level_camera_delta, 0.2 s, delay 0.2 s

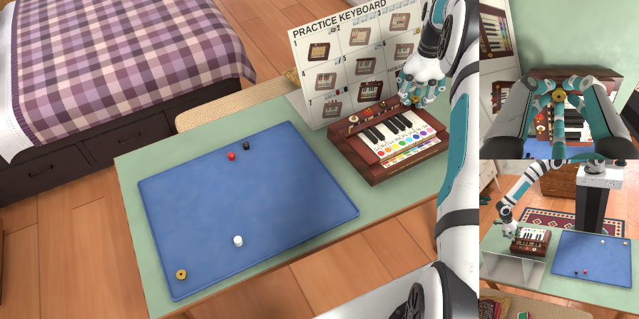R 391 727 765, 0 100 0, -48 0 -88, 30, tips 0 -23 147, 22 -7 146, 14 19 147, -13 19 147, -22 -7 147. Base. Camera 826, -10 77 63, 99 13 0

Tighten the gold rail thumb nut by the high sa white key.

R499500500500503500490t500505500i496502500m497496500r503495500l505501500 B500500500
